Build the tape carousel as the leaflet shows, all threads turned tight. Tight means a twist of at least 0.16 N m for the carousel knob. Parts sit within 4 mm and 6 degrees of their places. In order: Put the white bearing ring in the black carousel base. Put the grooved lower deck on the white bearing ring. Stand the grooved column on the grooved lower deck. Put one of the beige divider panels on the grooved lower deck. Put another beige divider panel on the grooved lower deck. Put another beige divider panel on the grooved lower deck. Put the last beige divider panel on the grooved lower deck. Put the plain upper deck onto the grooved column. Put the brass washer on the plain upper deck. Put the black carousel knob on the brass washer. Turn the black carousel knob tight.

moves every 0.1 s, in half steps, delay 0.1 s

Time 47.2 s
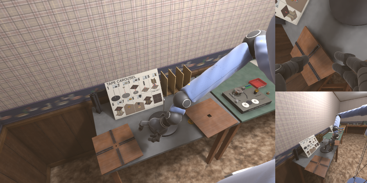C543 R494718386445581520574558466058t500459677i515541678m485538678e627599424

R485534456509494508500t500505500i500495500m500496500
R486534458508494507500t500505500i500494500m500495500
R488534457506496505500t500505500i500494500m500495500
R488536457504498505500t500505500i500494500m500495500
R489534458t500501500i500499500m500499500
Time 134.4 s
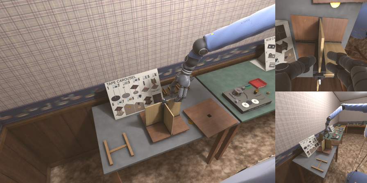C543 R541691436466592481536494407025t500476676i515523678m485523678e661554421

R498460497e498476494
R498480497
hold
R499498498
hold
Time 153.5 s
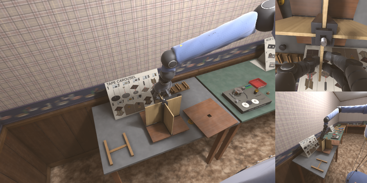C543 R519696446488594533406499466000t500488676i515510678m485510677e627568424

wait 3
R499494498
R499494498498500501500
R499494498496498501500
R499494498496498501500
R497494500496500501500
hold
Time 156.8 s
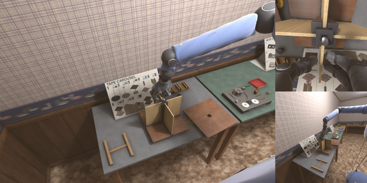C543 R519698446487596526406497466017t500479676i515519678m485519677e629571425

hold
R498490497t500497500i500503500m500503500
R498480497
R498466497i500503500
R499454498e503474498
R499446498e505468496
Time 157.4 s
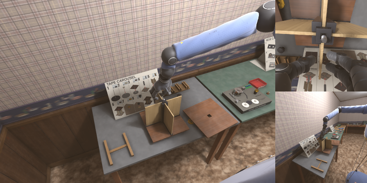C543 R519694445487596526406497466024t500476676i515523678m485522677e629569424

R499448498e506466495
R498460497e505478496
Rm500501500
hold
hold
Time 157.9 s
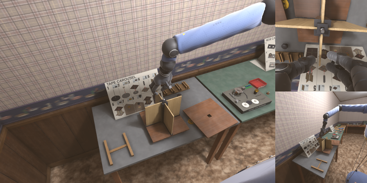C543 R519684445487596526406497465025t500475676i515523678m485523678e630561423

hold
R516488495500492500500
R538478494499482498500
R558468494496472498500
R570464490496466498500t500499500
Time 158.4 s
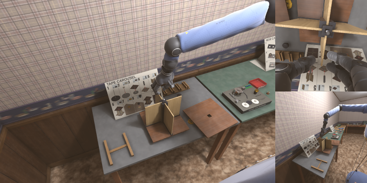C543 R522682445486596525408497460026t500475676i515523678m485524678e635559423

R576464489497464500500e598476492
R578466487497462500500e605474487
R578466487498462501500e604478483
R579470486498462501500e606484479
R581472485500462503500
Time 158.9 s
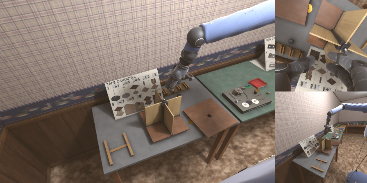C543 R543673443479596518427496432026t500475676i515523678m485524678e662552421

R581476482501462502500i500501500m500501500
R580478481502462503500
R580482481502462503500e605498464
R579490482504464505500e603502461
R579494482506464505500
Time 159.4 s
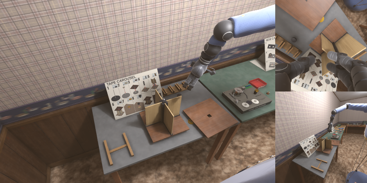C543 R565668438471595511455496411027t500474676i515524678m485524678e690550413

R579500482509462506500
R579504482509464506500t500499500i500501500
R579512482509464506500e596524449
R577516483510464507500e591524445
R573522484512464506500
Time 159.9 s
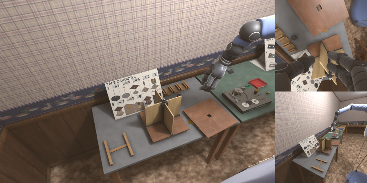C543 R586669434463593507487502401028t500474676i515525678m485525678e717553400

R574528483514466505500m500501501
R575536484515466507500
R574540485516466508500m500501500
R571546485518466507500e574542438
R569550486519468506500e565540440
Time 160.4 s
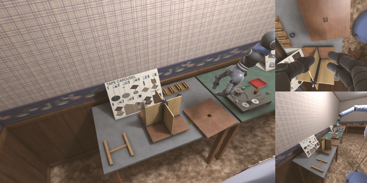C543 R606677431455589506518515403029t500474676i515525678m485526678e739563385

R569556486522468506500e559544439
R566560486522468506500t500499500i500501500
R566566486524470505500
R566570488524470505500
R564572490525472504500
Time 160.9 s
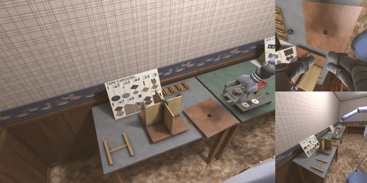C543 R624693428448585508544534417030t500473676i515526678m485526678e754574370

R562574489525472504500e536536451
R560576488527472503500e530534456
R562578489528472501500m500501500e525534459
R559580486527474500500e521534467
R560580488529474499500e518532467
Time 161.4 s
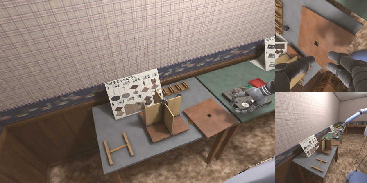C543 R641713426443581513561553441031t500473676i515526678m485526678e763583358

R556576488529476499500e514530475
R555574487529478499500e512528476
R542558489524482499500e511532477
R530542490519486499500e507532482
R517524493e504518489
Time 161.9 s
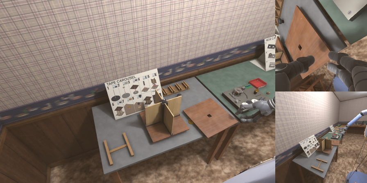C543 R655733423439577519571564470031t500473676i515526678m485527678e766591351

R505504496e500508497
R499496498502500499500
hold
hold
hold
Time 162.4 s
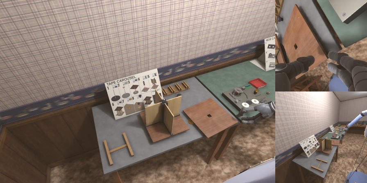C543 R657736423439577521572564475031t500473676i515526678m485527678e767593349

hold
R492516496e496518505
R485534493e491534512
R484542492e490538513
R485536496500502500500e490534513
R479524498e490530513
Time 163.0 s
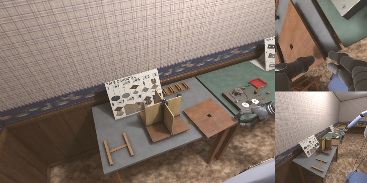C543 R655744422439577521572564475031t500473676i515526678m485527678e766599351

R477512502e490524513
R475502506e492522509
R472500509
R467498509i500502500
R470498510501500502500
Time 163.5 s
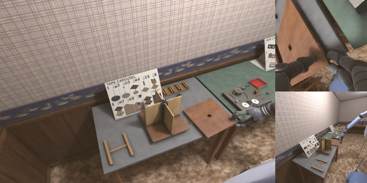C543 R648746424439577521572564475030t500473676i515524678m485527678e763604354

R473496510501500504500i500503501m500499500
R477494509504500509500i500504501
R484492509510500520500m500492499
R492488509514500529500m500488499
R496486508516500535500m500484498
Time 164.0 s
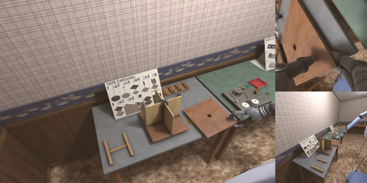C543 R645745424434571522567570475037t500473676i515527678m485538679e762606355

R494486509516500535500i500501501m500480497
R488486511515500531500m500476496
R479486515513500525500i500501500m500484497
R470484517511500522500i500499499m500485497
R467482522513500520500t500505499i500494499m500489497
